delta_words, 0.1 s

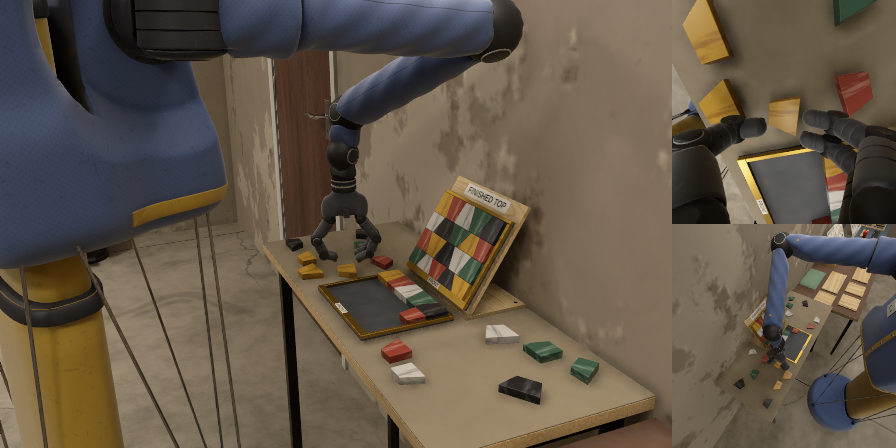R 1 628 1538, 0 100 -1, 100 0 8, 41, tips 0 -32 159, 15 31 160, -15 31 161. Base. Camera 669, -1 33 94, 100 4 0

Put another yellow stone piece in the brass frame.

R down 3 tipaway 0t500500500i500500500m500500500 B500500500
